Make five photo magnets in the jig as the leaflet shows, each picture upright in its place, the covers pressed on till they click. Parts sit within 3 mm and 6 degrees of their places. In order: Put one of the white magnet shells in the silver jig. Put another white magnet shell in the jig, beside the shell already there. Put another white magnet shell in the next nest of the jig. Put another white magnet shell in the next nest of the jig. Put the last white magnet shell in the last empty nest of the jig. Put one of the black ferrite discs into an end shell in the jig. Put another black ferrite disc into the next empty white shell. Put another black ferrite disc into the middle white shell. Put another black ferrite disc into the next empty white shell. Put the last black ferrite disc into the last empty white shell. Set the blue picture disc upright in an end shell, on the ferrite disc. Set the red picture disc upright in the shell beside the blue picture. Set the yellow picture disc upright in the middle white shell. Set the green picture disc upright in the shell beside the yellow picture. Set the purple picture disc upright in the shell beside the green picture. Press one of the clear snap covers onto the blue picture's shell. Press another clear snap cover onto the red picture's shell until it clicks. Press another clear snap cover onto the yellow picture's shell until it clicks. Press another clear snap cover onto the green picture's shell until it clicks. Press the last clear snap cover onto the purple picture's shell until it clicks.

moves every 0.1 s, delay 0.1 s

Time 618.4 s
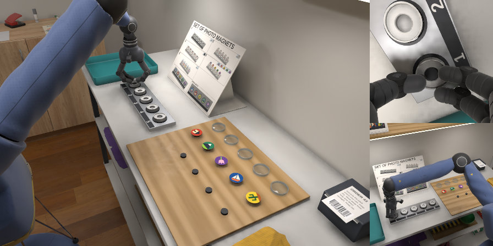C535 R443658561500600500400500507014t500481659i515519661m485515659e448543451

Rm500503501
hold
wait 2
R499490500
R501482497
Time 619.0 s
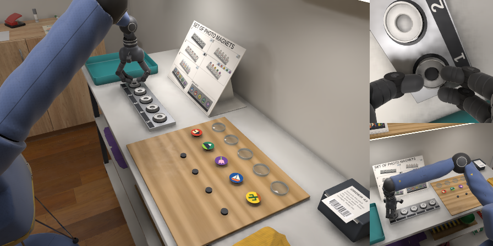C535 R443658561500600500400500507019t500478659i515521661m485520660e448543451

R506478484
R513480471
R519486460e521485465
R522493453e525488460
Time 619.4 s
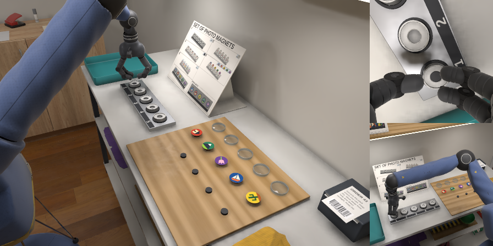C535 R446650555500600501400500507019t500478659i515521661m485520660e450538444

R523497451e527491458
R522499451e525494458
R522499452e523495458
R522499452e521496459
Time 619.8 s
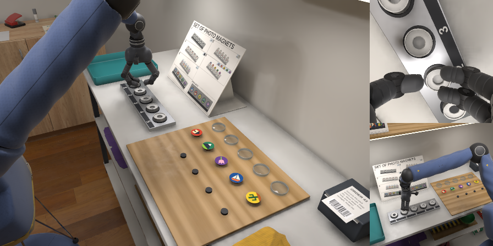C535 R456649534500600501400500507019t500478659i515521661m485520660e462533424

R522499452e519496458
R522499452e517497458
R522499453e515497458
R522499452e513497457
